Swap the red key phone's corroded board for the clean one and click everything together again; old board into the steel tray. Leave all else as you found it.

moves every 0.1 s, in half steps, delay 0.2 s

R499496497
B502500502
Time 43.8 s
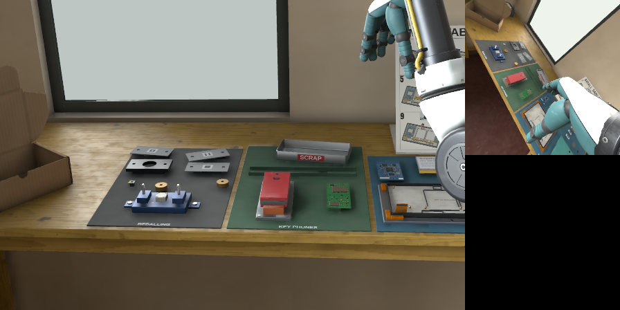C523 R556579522500600500461500592096t515488623i521606624m504606625r487607622l472604602e574592454

B508501509
B516501518
B524502527
B531503535
B537504542
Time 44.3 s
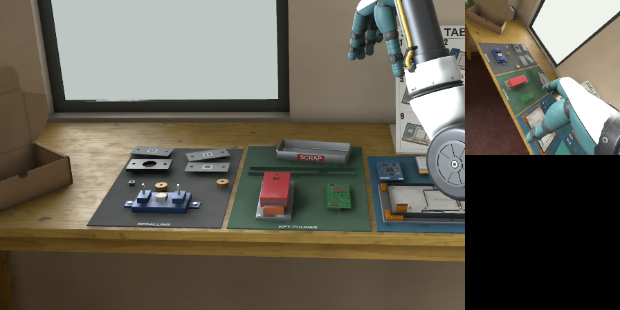C523 R547578524500600500457500590096t515488623i521606624m504606625r487607622l472604602e568592458

B542505548
B545505551
B547506552
B547506552
B544505550
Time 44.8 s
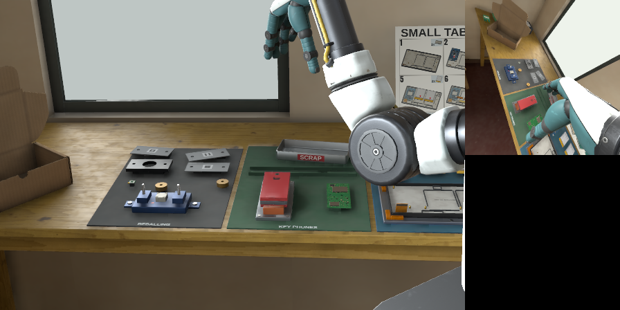C523 R511579535500600500443500582096t515488623i521606624m504606625r487607622l472604602e543592472

B541504548
B537504542
B531504535
B524503527
B516501518
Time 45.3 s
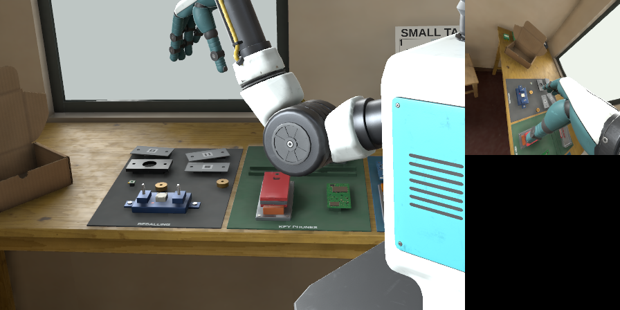C523 R478579538500600500431500573096t515488623i521606624m504606625r487607622l472604602e521592480

B507500509
hold
R504496495
hold
hold
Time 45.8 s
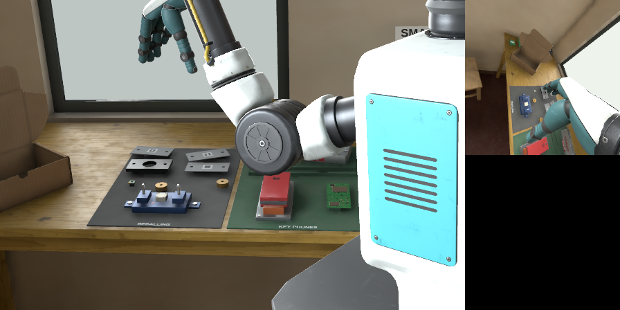C523 R469578537500600500428500569096t515488623i521606624m504606625r487607622l472604602e512592482

hold
hold
hold
hold
hold
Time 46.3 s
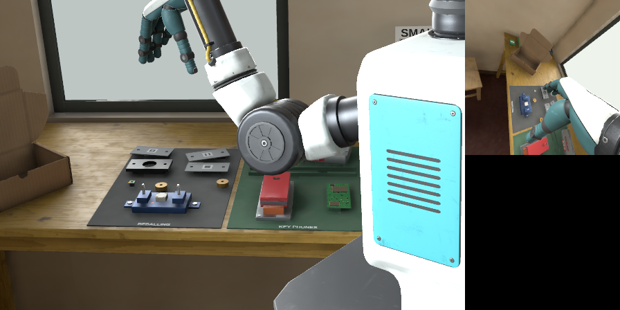C523 R468579537500600500428500569096t515488623i521606624m504606625r487607622l472604602e512592482

Ri498500500m500487500r500495501
R499498497i496500500m500461491r500472499l501485506
Ri495500500m501444468r501441477l505454502
Rm502456454r502443452l507438477
Ri498500500m502480462r504469449l505455453
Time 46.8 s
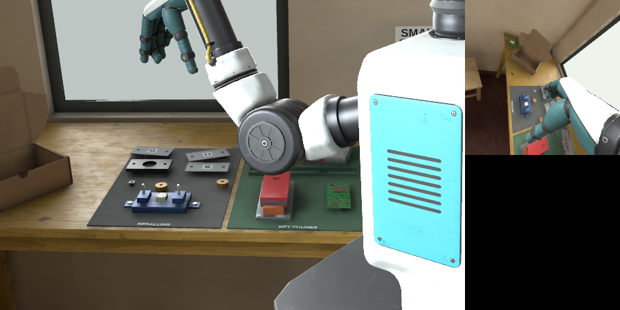C523 R468579537500600500428500569082t515488623i517606624m505564613r486571618l474583609e512592482

Rm501495481l502484461
Rl500500480
Rl501500496
R504502500501498498500t500509501i500491501m500500499r500500499l501501497
R515514505503494497500t500512501i500489501l501501498
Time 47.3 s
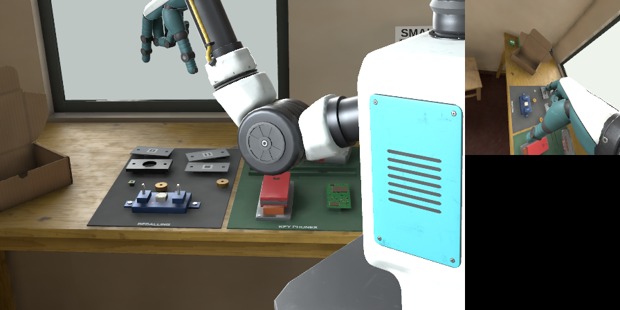C523 R468579537500600500428500569072t515488623i515606624m506543575r490540567l478538562e512592482

R531530514508488497500t500514501i500486501
R548548524513480495500t500512500i500493500
R562562532516476494500t500510501i500489501m500500499r500501499l500500499
R567570537517472492500t500503500i500497500m500501500r500501500l500499500
R569572537518472490500t500511500i500488500m500500499r500500499l500500499
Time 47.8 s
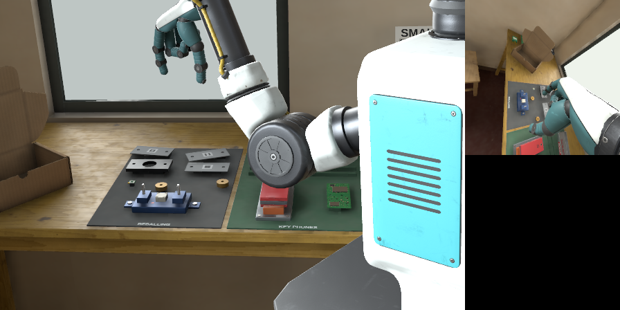C523 R475586541503600506422498562046t515505624i515589625m506543574r490540566l479539560e515598484

R571572536519470491500t500499500i499500500m500500501r500500501l500500501
R571572536519470491500t500498500i500502500
R573574537519470491500
R571574536518472490500
R571574536518472490500l500500499
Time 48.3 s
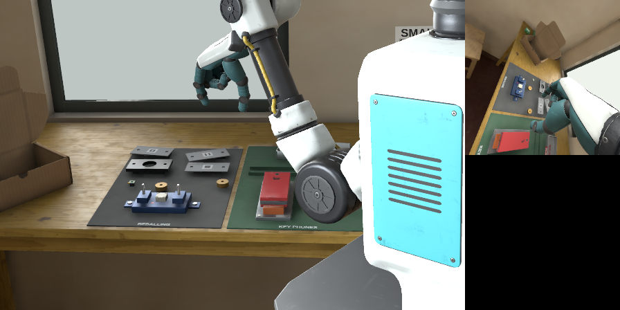C523 R493605553506597523408497539041t515508625i515585626m506544575r490540567l479539560e537619491

R571572536517472492500
R568570535519472493500
R560562532516474494500
R547548523513480495500
R531528514508488497500
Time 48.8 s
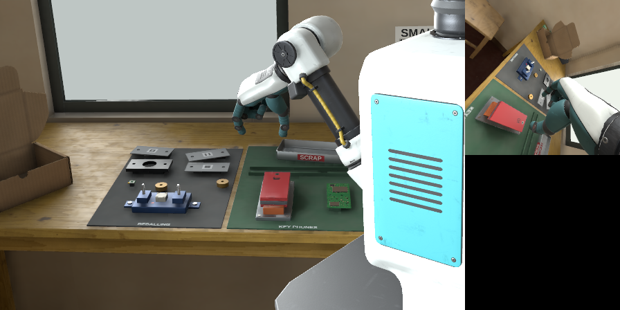C523 R509623563506592538401499517042t515508625i515585626m506544575r490540567l478539559e568629496

R514512504
hold
R499498497
hold
hold
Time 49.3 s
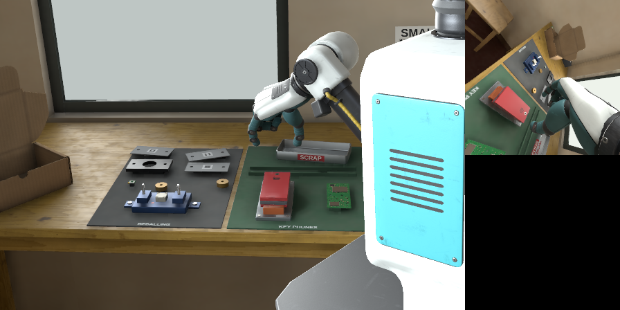C523 R513627565505591542401500511042t515508625i515585626m506544575r490540567l478539559e576630497

hold
hold
hold
R500494496
R500492496
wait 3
R499514497t500499500i500501500
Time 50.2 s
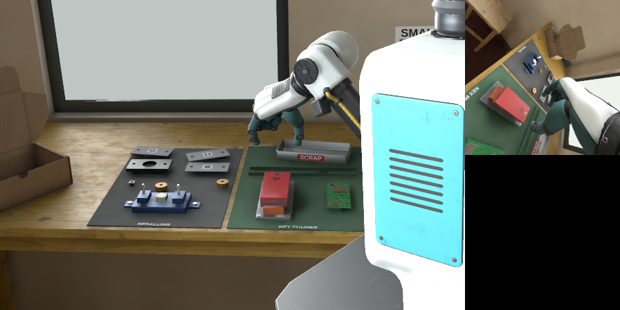C523 R513627565505591542401500511042t515508625i515585626m506544575r490540567l478539559e576630497

R497534497t500510499i500490499m500500498r500500498
R495558496t500503500i500497500m500500499r500500499
R493568497t501515499i501485499m500500499r500500499l500500499
R495564498t500497500i500503500m500500501r500500501l501500500
R495548496
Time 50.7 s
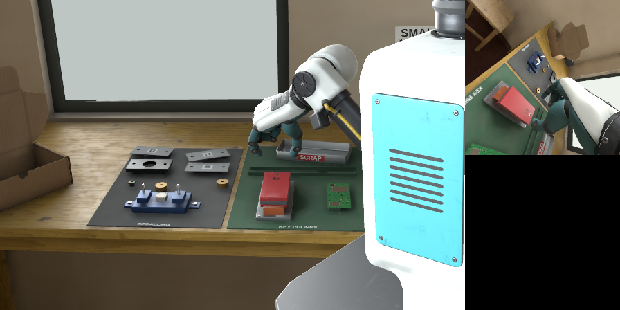C523 R513636565505591542401500511031t515515625i515578625m506544573r490540565l478539559e577633493

R499522497i499508500l500500501
hold
R499498497
hold
hold
hold
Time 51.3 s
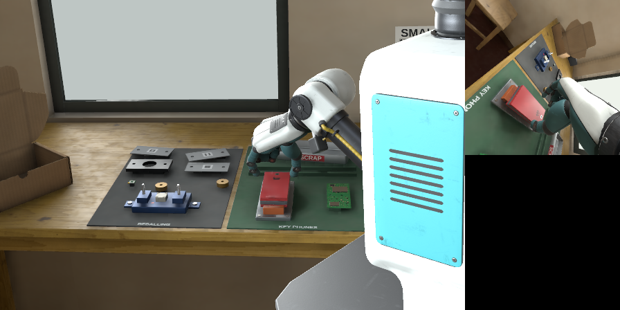C523 R512643564505591542401500511038t515511624i515583625m506544574r490540566l478539560e578635490

hold
R501510498
R501524498502500501500
R501536498501500503500
R498536499
R501532498501500503500
R499522497
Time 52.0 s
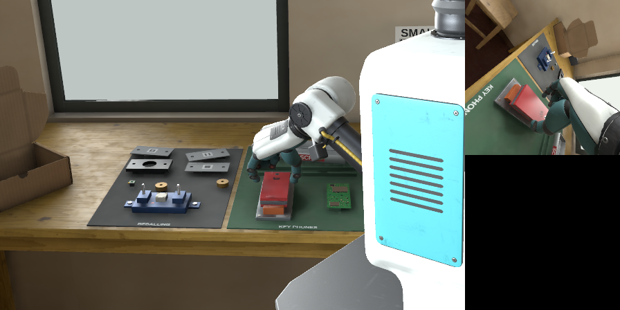C523 R512648565504591542401499511038t515511624i515583625m506544574r490540566l478539560e580636487

R501510498
R499502497
hold
Rt500506500i500495500
hold
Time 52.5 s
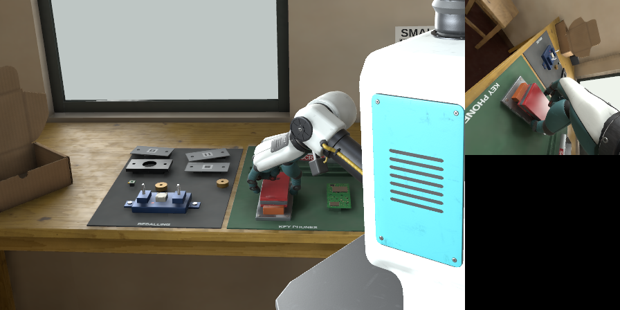C523 R512653565503590543401498511038t515511624i515583625m506544574r490540566l478539560e580637486

Ri500495500
Rt500499500i500495500
Ri500495500
Rt500505500r500500499
Rt500514498i501490498m500500497r500500497l501500498
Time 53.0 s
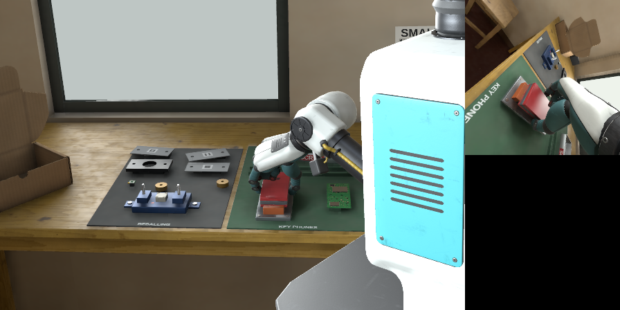C523 R512653565503590543401498512032t515513625i515577625m506544574r490540566l478539560e580637486

Rt501522496i502483496
Rt501522496i502482496m500500497r500500497l501500497
Rt501522496i502480496m500500497r500500497
Rm500500497r500500497l501500497
Rm500500497r500500497
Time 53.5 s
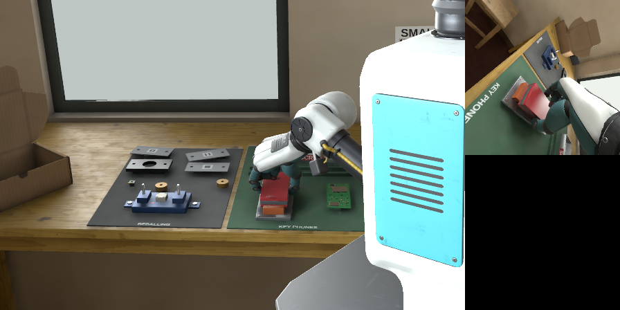C523 R512653565503590542401498511030t515515624i515575625m506544570r490540562l479539556e580637486

Ri503480496m500500497r500500497l500500498
Rm500500497l500500498
R499494497m500500497r499501497l500501498
R499490497
R499488497m500501498l500501499
R499486497
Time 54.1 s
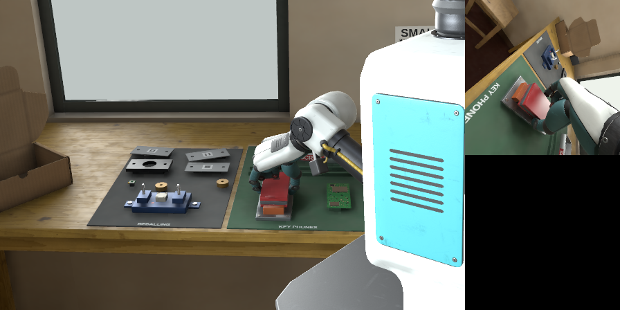C523 R512653565503590542401498512030t515515624i515575625m506544565r490541558l479540553e580637486

R499484497t501522496m500501498r500501499l500501499
R499484497
R500482496
Rr500502499
R501494498
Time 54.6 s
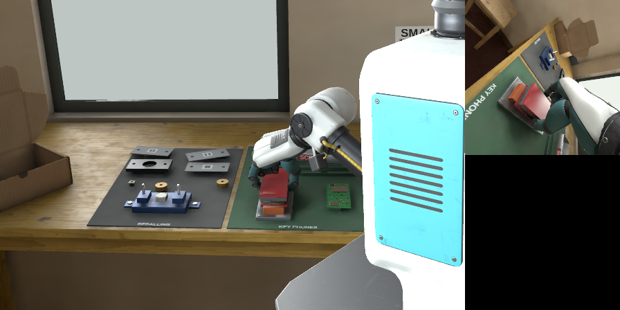C523 R512650565503590543401498511031t515515624i516575625m506545562r490542556l478541551e580636487

R501494498
R501492498
R500492496
R499488497
R499480497
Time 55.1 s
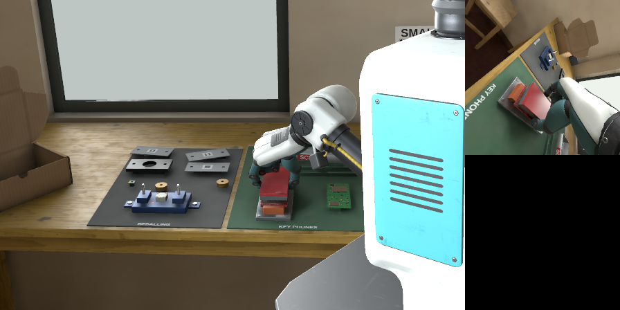C523 R512650565503590542401498511030t515515624i516575625m506545562r490543556l478541551e580636487

R501478498
R501480498
R501486498
R499490497
hold
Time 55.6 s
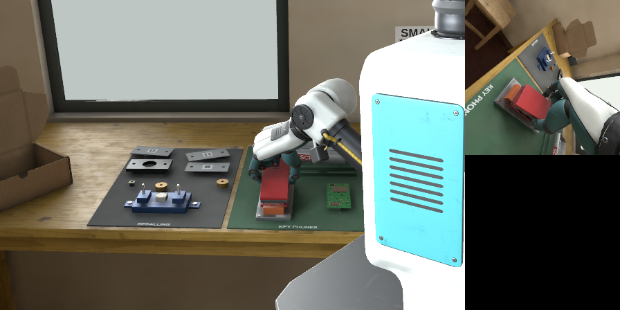C523 R512646565503590543401498511030t515515624i516575625m506545562r490543556l478541551e580635488

hold
Rt503522496
hold
hold
R499488513496502500500
R498482534490500502500
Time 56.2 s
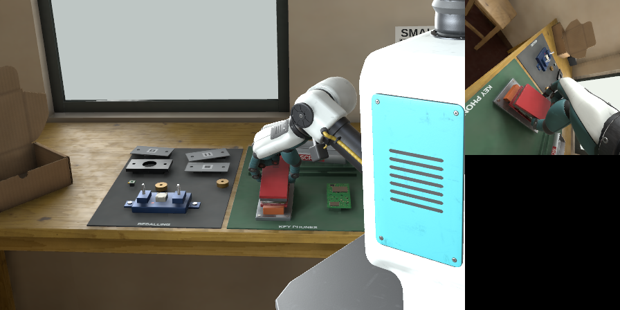C523 R512646565503590543401498511030t516515624i516575625m506545562r490543556l478541551e580635488

R496480566483500503500
R495490590476500505500
R493492602474500504500
R494494605474500504500
R495494590478498505500
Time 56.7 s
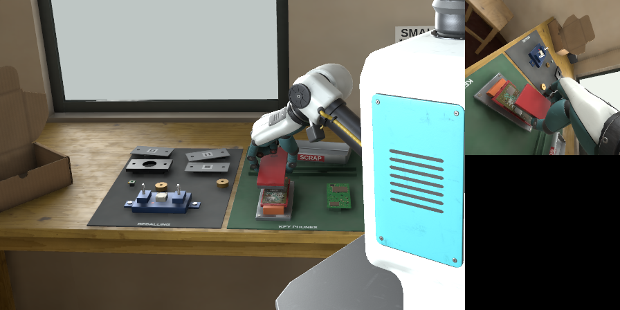C523 R511644578502595531401498512030t516515624i516575625m506545562r490543556l478541551e575625504

R497496571480500504500
R497498560485500504500
R497504551488500503500
R496524538490500502500
R497542521
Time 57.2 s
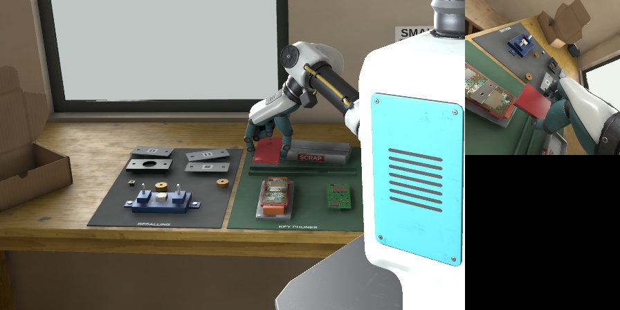C523 R510645597498599513401497512030t516515624i516575625m506545562r490543556l478541551e563606518

R499548506498500499500
R500540500
R502526496
R502514495t500515498i501487498
Rt500503500i500497500
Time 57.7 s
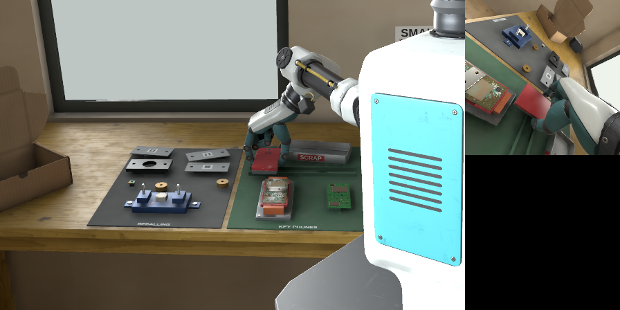C523 R509654601498600509401497512030t516515624i516575625m506545562r490543556l478541551e558598521

Rt500498500i500501500
R500498496t500496500i500503500
Rt500495500i500506500m500500501r500499501l500500501
Ri500506500m500499505r500498504
Rt499498500i500504500m500498507l501498505
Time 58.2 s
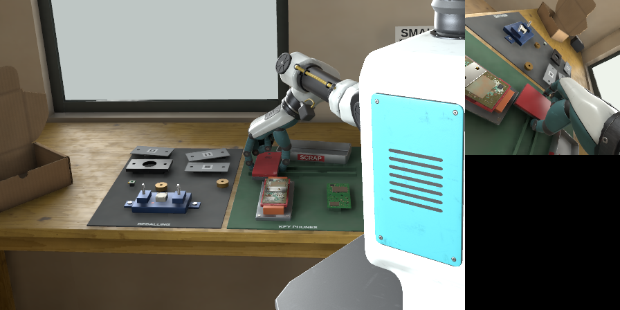C523 R509656602498600510401497512036t516511624i515580626m506545562r490543556l478541551e557597521

Rt499498500m500498508r500499506l500499503
Rm500500506l501498504
Rt499499500m500501504r500500504l501498503
Rt499499500l501499503
Rm500500502r500500502
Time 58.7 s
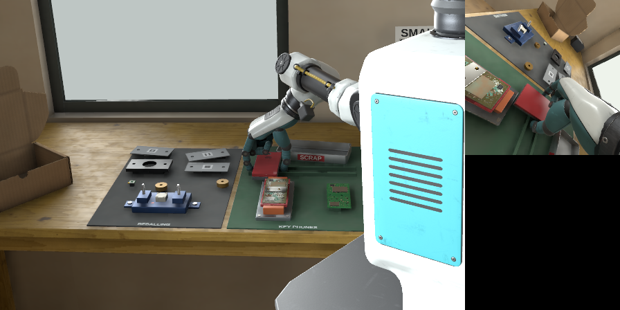C523 R509656602498600510401497512039t516509625i515583626m506544573r490541563l479539557e557597521

Rt499500500
Rr500499501l500501501
hold
R502494495l500500501
R503494493
Rt500501500
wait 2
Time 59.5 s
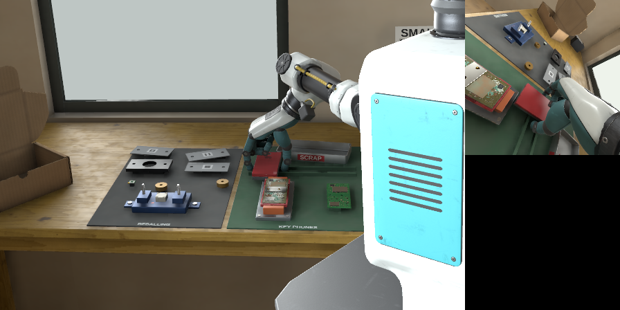C523 R509656601498600510401497512039t515509624i515583626m506544575r490540566l479539560e558598521

R501474494
R501454494t500501500
R500442496
R500448496
R500464496
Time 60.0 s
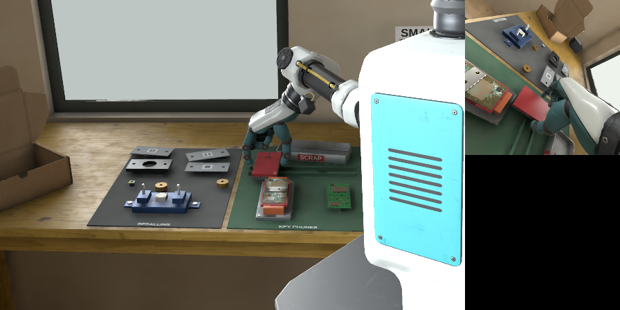C523 R509650601498599510401497512038t515510624i515583626m506544575r490540566l479539560e559600520

hold
hold
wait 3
Rt500498500i499503500
Rt500491501i499511501
Rt500483500i500517499
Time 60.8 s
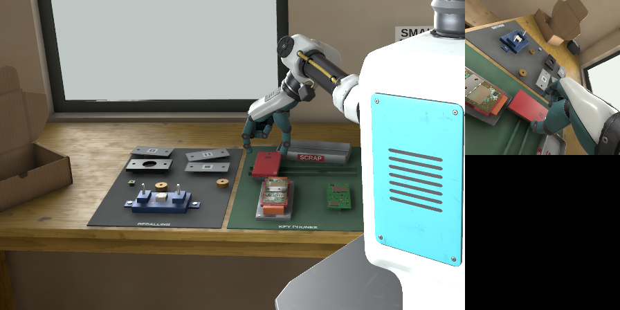C523 R509646601498600510401497512038t515510624i515583626m506544575r490540566l479539560e560599521

Rt501482498i501517497
Rt501487498
hold
hold
hold
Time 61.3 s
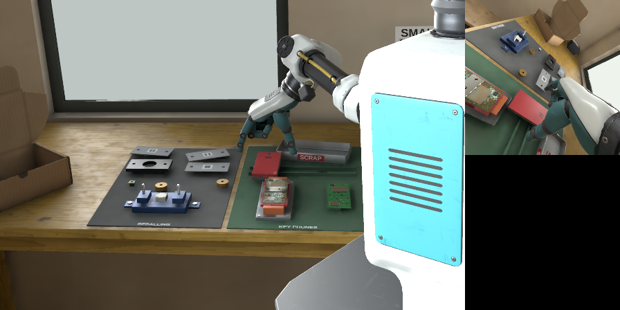C523 R509646601498600510401497512070t515489623i515605624m506544575r490540566l479539560e560599521

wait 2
R501496483t500506502i500494502
R503498469498500499500t500516501i500481497
R504500456
R504498456496500498500t499510498i500486488
R503498453496500500500t500507493i501489486
R503498455496500500500t500511486i500496493
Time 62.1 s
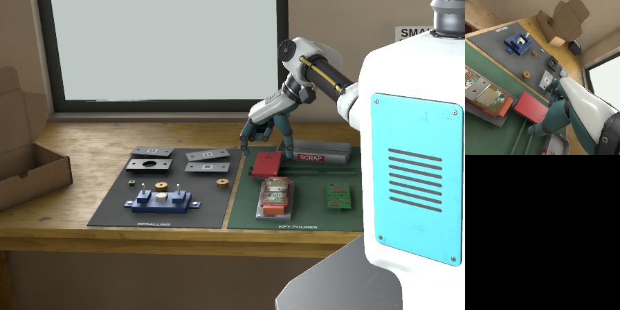C523 R510646597498600509401497512049t516502625i515588622m506544575r490540566l479539560e563605518

R503500455496498500500t500510485i500497495
R503500455t500506494i500500499
R504500456496500498500t499502503i501494496m500500498r500500499l500500499
R503500455496500498500t500502497i500499499m500500499r500500501l500501500
R502498457496500498500t500503496i500497498r500501500l500500499
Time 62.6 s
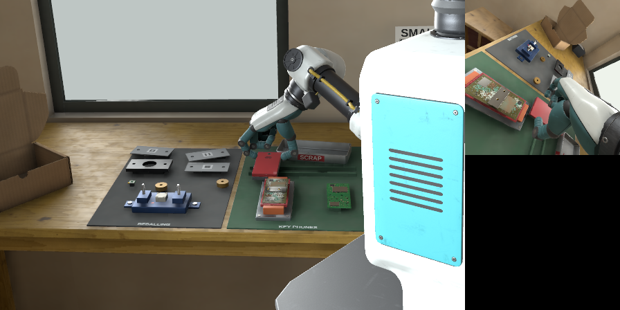C523 R510647586499600506401498511030t516516610i516577609m506544574r490540566l479539560e571616512

R503498455496500500500t501500495i500502500m500500501r500500501l500500501
R503500455496500500500t499499501i500498500r500500499l501500500
R504500456t500499499i499502501r499500500
R503500455496500498500i500501501
R503498455496500498500i500502500
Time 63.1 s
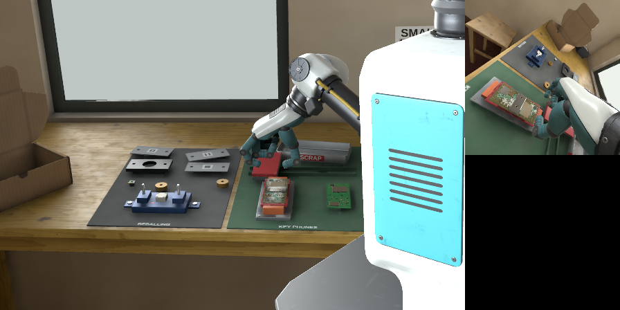C523 R511648576499600503401499512027t515517608i516575607m506544574r490540566l479539560e576621508

R501498459
R503498464497500501500
R502498477r501500500
R501498487498500499500
hold
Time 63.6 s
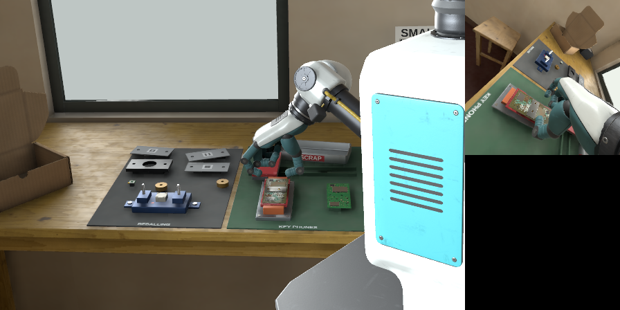C523 R512648567500600501401500512028t516517607i516577607m506544574r490540566l479539559e579625504

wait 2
R501496498
hold
R500496500
R500496500
R500496500
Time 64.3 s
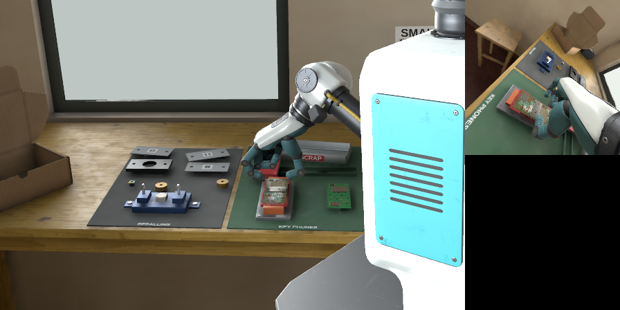C523 R512648566500600500401500512028t516517607i516577607m506544574r491540566l479539559e580625504

hold
hold
hold
R499512497
R499528497
R500534496
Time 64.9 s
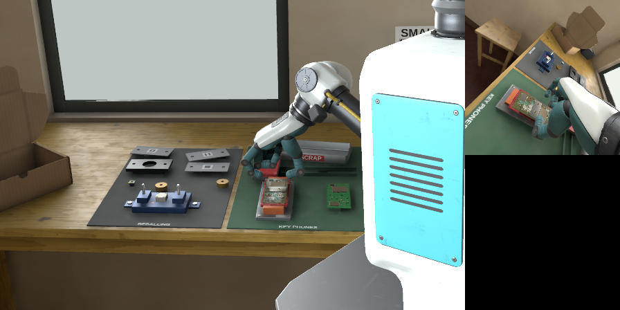C523 R512649566500600500401500512028t516517607i516577607m506544574r491540566l479539559e579625504

R502524496
R502512496500498500500
R501504498
hold
Rt501505500i501495500
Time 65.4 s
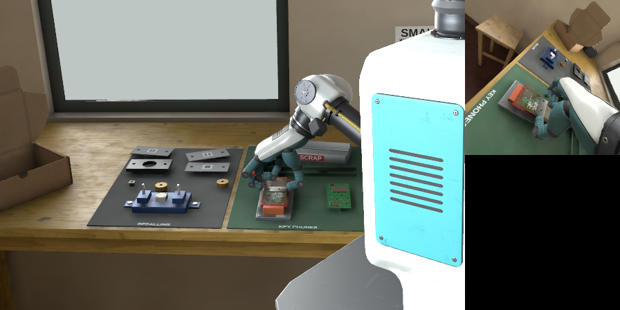C523 R512655566500600500401500511028t516517607i516577607m506544574r491540566l479539559e579626502

hold
Rt500501500i500495500
Rt500500499i499500500
Rt500502499i500497499m500500499r499500499l500500499
Rt500504499i500497499m500500497r500500497l500500497
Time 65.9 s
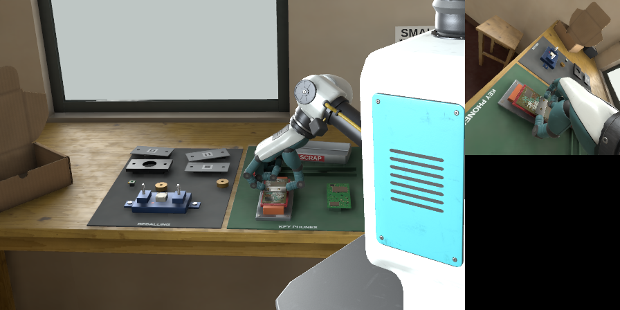C523 R512655566500600500401500511025t516518607i517573608m506544574r491540566l479539559e579626502

Rr500500497
Rt500505499i500497499m500500497r500500497l500500497
Rm500500497r500500497
Rm500500497r500500497l500501498
Rm500500497r500500497l500501498
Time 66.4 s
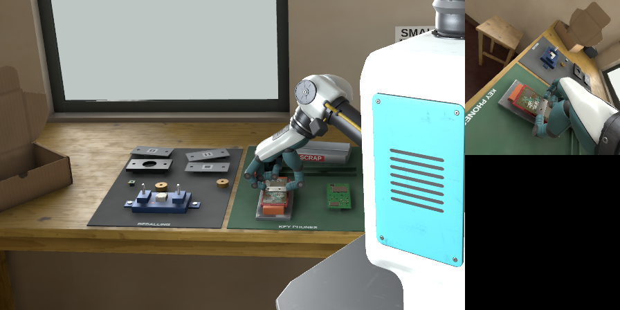C523 R513655566500600500401500511023t516519607i517571607m506544570r490540562l479539556e579626502

Rm500500497r500501498l500501498
R497490497m500500497l500501498
R497480497
R512470497m500501498r499501499
R537464497
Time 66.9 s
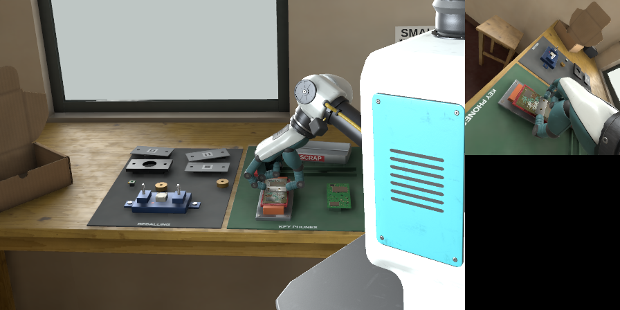C523 R513655566500600500401500511023t516519607i517571607m506544566r490541559l478541553e579626502

R573474498i501495499r500501499
R602484498
R618496496
R618500496
R594510496499498502500
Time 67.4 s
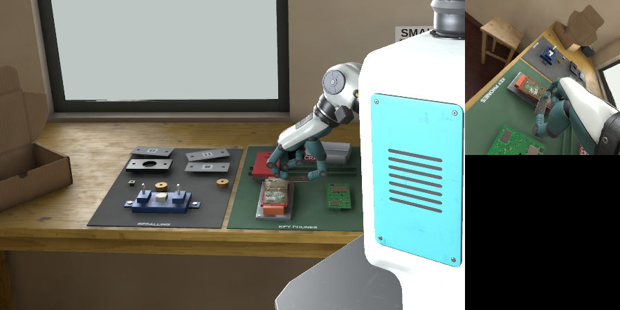C523 R530650566500600500401500511023t516520607i517572608m506545564r490542558l478541552e603620506

R558522498
R526528496
hold
R501504498
hold
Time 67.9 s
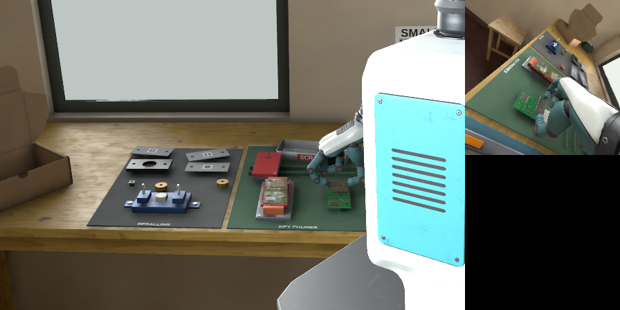C523 R543654566499600500401499510023t516520607i517572608m506545564r490542558l478541552e620610506

hold
hold
R501508498501500498500
R500518500501498498500
R500522500
R500516500i500496499
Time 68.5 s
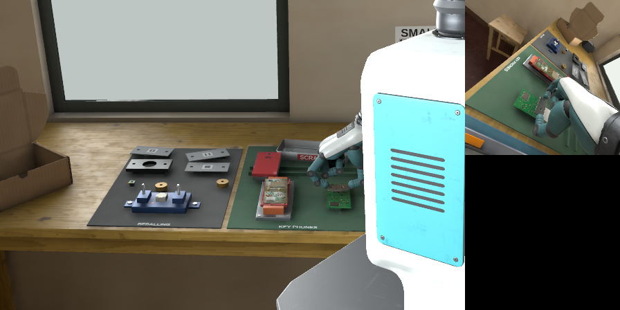C523 R543656566500600500401500510023t516520607i517572608m506545564r490542558l478541552e619612505

Rt500501500i500499500
Rt500499500i500501500
Rt500496500i500503500
Rt499496500i500504500
Rt500498500m500499504r500500502l500499502
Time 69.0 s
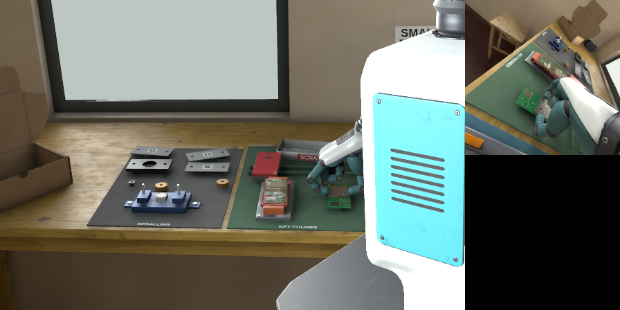C523 R543659566500600500400500509025t516519607i517573608m506545564r490542558l478541552e618613505

Ri499502500m500500506r500500504l500500503
Rm500500506r500499503l500499504
Rm500500505
Rm500499504r500500502
Rr500500502l500500502
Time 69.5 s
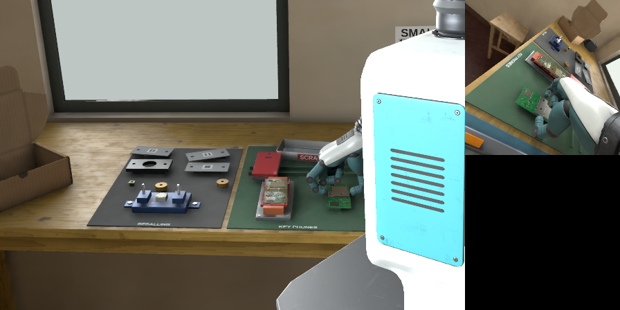C523 R543659566500600500400500509029t516517607i516576608m506544571r490541561l478540556e618613505

hold
R499488497m500500501r500500502
R499470497l501500501
R486456496498500499500r500500502
R464450497496500500500
R433462498492502503500t500498500i500502500r500499501l500499501
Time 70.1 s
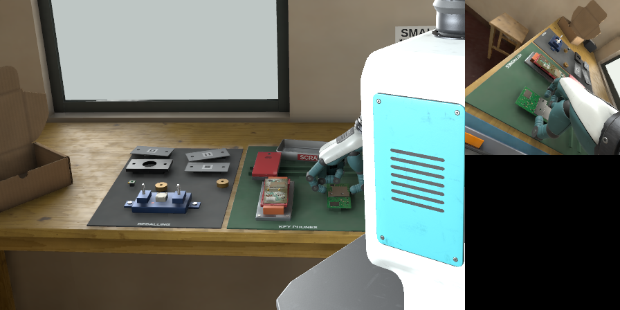C523 R543657566500600500400500509028t516517607i516576608m506543574r490541564l478540558e618612505

R407476502488502501500
R393490500487502501500
R389494498487502501500
R405494497488502501500
R431494497491500500500
